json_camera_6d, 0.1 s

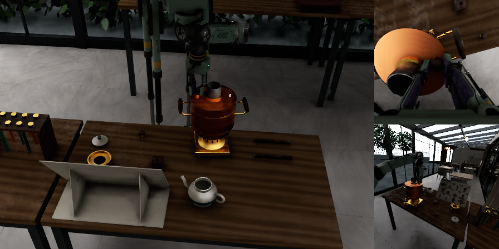R 41 -139 1627, 1 77 64, -92 -25 30, 26. Base. Camera 1243, 0 -77 -64
{"arm": {"position": [0.041, -0.139, 1.627], "rotation": [-0.389, 0.591, -0.706, -0.921, -0.245, 0.303], "gripper": 0.026}, "base": [0.000, 0.000, 0.000]}

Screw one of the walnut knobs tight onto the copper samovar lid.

{"arm": {"position": [0.042, -0.138, 1.628], "rotation": [-0.393, 0.591, -0.705, -0.919, -0.248, 0.305], "gripper": 0.018}, "base": [0.000, 0.000, 0.000]}
